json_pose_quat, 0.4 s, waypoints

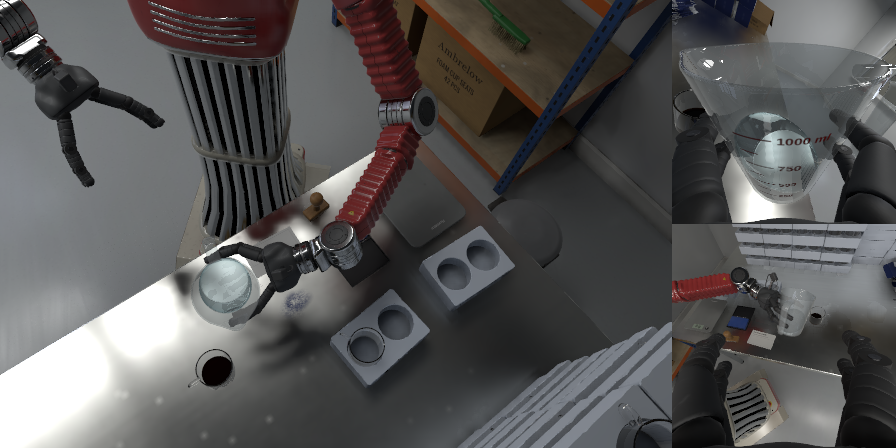R 426 -50 370, 35 66 -66, 86 -51 -5, 126, tips 18 -74 147, 18 74 147, -18 74 147, -18 -74 147. L 557 128 148, 41 -88 -25, -72 -48 50, 111, tips 18 59 147, 18 -68 148, -18 -62 147, -18 57 147. Camera 863 338 1098, -45 -2 -89, -15 99 5
{"right": {"position": [0.426, -0.050, 0.370], "rotation": [0.222, -0.797, -0.444, -0.344], "gripper": 0.126, "thumb": [0.018, -0.074, 0.147], "index": [0.018, 0.074, 0.147], "middle": [-0.018, 0.074, 0.147], "ring": [-0.018, -0.074, 0.147]}, "left": {"position": [0.557, 0.128, 0.148], "rotation": [0.453, 0.756, -0.232, 0.410], "gripper": 0.111, "thumb": [0.018, 0.059, 0.147], "index": [0.018, -0.068, 0.148], "middle": [-0.018, -0.062, 0.147], "ring": [-0.018, 0.057, 0.147]}}

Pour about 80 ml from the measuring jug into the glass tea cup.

{"right": {"position": [0.426, -0.050, 0.371], "rotation": [0.223, -0.796, -0.445, -0.344]}, "left": {"position": [0.587, 0.089, 0.123], "rotation": [0.528, 0.762, -0.160, 0.340], "gripper": 0.096, "thumb": [0.018, 0.034, 0.148], "index": [0.018, -0.030, 0.152], "middle": [-0.018, -0.022, 0.147], "ring": [-0.018, 0.019, 0.145]}}
